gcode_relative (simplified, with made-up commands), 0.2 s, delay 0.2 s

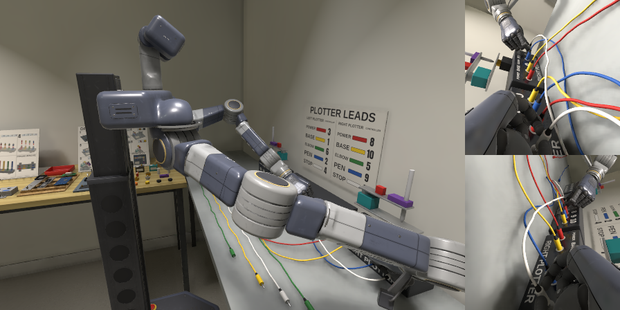R 549 -478 45, 54 10 -84, -6 99 9, 1, tips 17 35 107, 19 57 108, 7 45 63, -10 43 56, -22 42 51. L 552 -119 46, 48 -17 -86, 3 98 -18, 1, tips 19 -35 106, 19 -57 108, 7 -45 63, -10 -43 56, -22 -42 51. Base. Camera 42 -814 486, 29 92 -27, 95 -30 -1

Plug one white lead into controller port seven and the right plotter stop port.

T1 G91 G1 X2.3 Y0.2 Z0.3 A0.0 B0.0 C0.0 S0.0
T2 G91 G1 X2.3 Y0.2 Z0.2 A-0.2 B-1.2 C0.3 S0.0
